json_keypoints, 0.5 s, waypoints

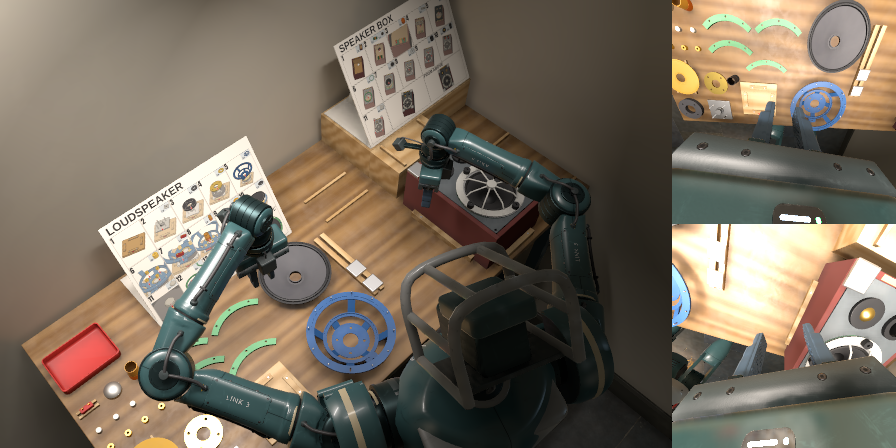R 559 -176 217, -1 -1 -100, 84 -54 0, 52. L 409 271 311, 1 0 -100, 25 -97 0, 26. Base. Camera -285 357 1430, 55 -20 -81, -34 -94 0
{"right": {"points": [559.8, -175.7, 337.3, 528.9, -157.0, 217.4, 589.3, -195.8, 217.3]}, "left": {"points": [407.7, 270.9, 431.0, 414.3, 248.8, 311.1, 402.9, 293.1, 311.0]}, "base": [0.0, 0.0, 0.000]}

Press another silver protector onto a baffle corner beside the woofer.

{"right": {"points": [540.3, -29.0, 327.0, 520.3, 1.3, 207.1, 558.4, -59.7, 206.9]}, "left": {"points": [407.6, 271.1, 431.0, 414.2, 248.9, 311.1, 402.8, 293.1, 311.0]}}
